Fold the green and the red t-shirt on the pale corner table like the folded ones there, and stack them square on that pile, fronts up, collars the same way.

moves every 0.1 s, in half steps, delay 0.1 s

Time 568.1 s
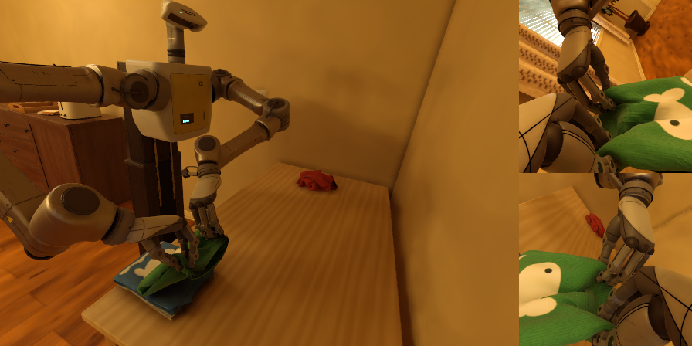C523 R466596350544590494559477578003t517543633i526562636m506562636r488557632e362510357 L476595376535590473515523596000t518454633i524437636m507439635r489443632e519534481

R469448515496498493500t503528487r500499499 L469448517496500493500t503475488e494466485
R465450518495498491500t503528487 L465450518498500492500t503475488
R465460518497500490500t503528487e528392519 L467460517498500492500t503475488
R467470517498500492500t503528487e536404519 L467470515498500492500t503475488
R467476515496500495500t503528487 L467480515t503475488
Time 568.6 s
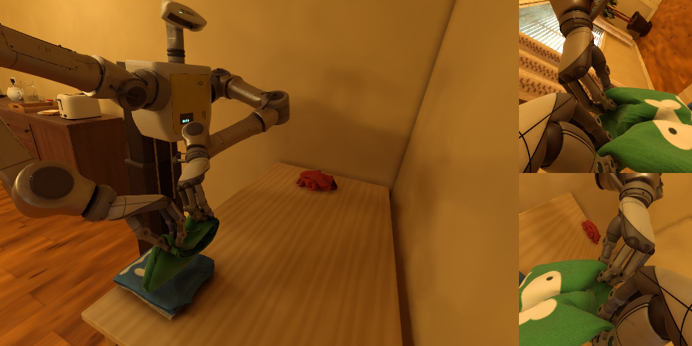C523 R458585353550586492556475579003t517543633i526562636m506562636r488556631e366485362 L469585380541586470517525595000t518454633i524437636m507439635r489443632e517527478

R461486517t503528487 L461486517t503475488
R458488520t503528487 L457488518499500498500t503475488
R456490520t503528487 L455490519t503475488e478486479
R456492520t503528487 L458492520t503475488e480466479
R458494520t503528487 L458494520t503475488e475468476
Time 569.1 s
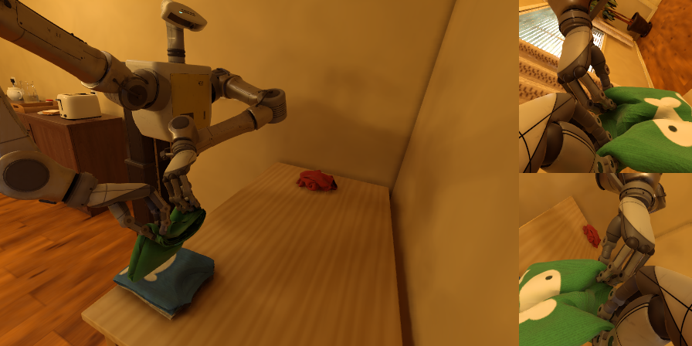C523 R448582357551586491556475579003t517543633i526562636m506562636r488556631e371472367 L459582384542586470517525595000t518454633i524437636m507439635r489443632e513524474

R464496518t503528487 L463496516t503475488e481486484
R471496514t503528487 L469496515t503475488e482498486
R477500513t503528487 L478500512t503475488
R482502509t503528487 L482504509t503475488
R486508508t503528487 L488510508t503475488
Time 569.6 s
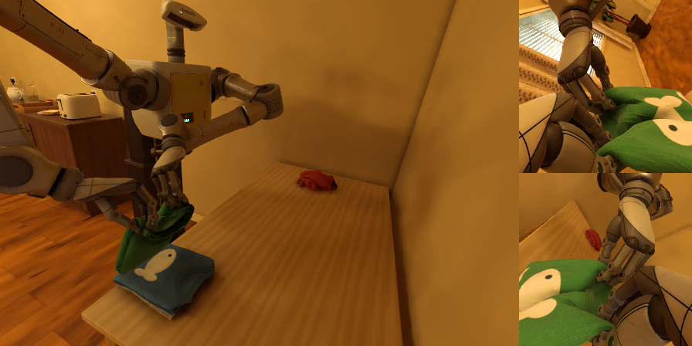C523 R441583360551586491556475579003t517543633i526562636m506562636r488556631e372468369 L452582387542586470517525595000t518454633i524437636m507439635r489443632e509523471

R489514507t503528487 L489514507t503475488
R491518507t503528487 L491516507t503475488
R493518504t503528487 L491518505t503475488
R497518503501500502500t503528487 L497518503501500502500t503475488
R502516499501500504500t503528487 L504518501501498504500t503475488
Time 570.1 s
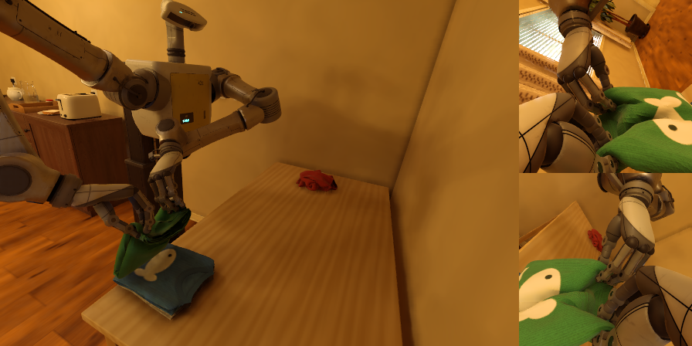C523 R439587361550586492556475579003t517543633i526562636m506562636r488556631e370472367 L450587387542586470517525595000t518454633i524437636m507439635r489443632e508526470

R510516497502498506500t503528487 L512518499502498506500t503475488
R518516497502500506500t503528487 L517518495502500506500t503475488e512526513
R521518494502500506500t503528487 L521518492502500506500t503475488
R521518492502500506500t503528487 L523518492502500506500t503475488
R521520492502500506500t503528487 L521520492502500506500t503475488
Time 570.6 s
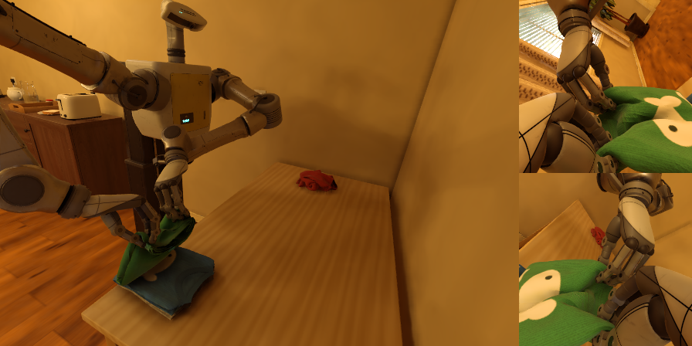C523 R443593359546589493557477579003t517543633i526562636m506562636r488556631e368480364 L454592386537588472515524596000t518454633i524437636m507439635r489443632e510531473

R521520494504500505500t503528487 L521522494502500506500t503475488
R519522495504500505500t503528487 L519522495502500508500t503475488
R517522495502500508500t503528487 L519522495503500510500t503475488
R517524495503500512500t503528487 L519526495503500512500t503475488
R517524493505500511500t503528487 L519526495503502512500t503475488
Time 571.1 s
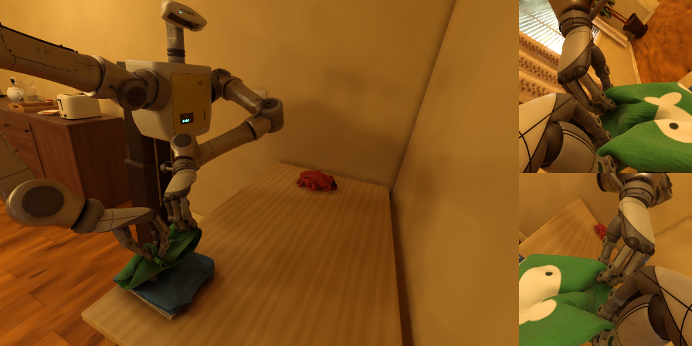C523 R448599357539592496559478578003t517543633i526562636m506562636r488556631e362495361 L459599383531592475513522597000t518454633i524437636m507439635r489443632e513536477

R517526493505500511500t503528486 L519528495505500511500t503475488e507512509
R517528495505500511500t503528486 L517528495505500511500t503475488e504512507
R516528498503500512500t503528486 L517528495503500512500t503475488e502516506
R514528498503500512500t503528487 L516528498503500512500t503475488
R514526498505500511500t503528487 L514528498504500513500t503475488
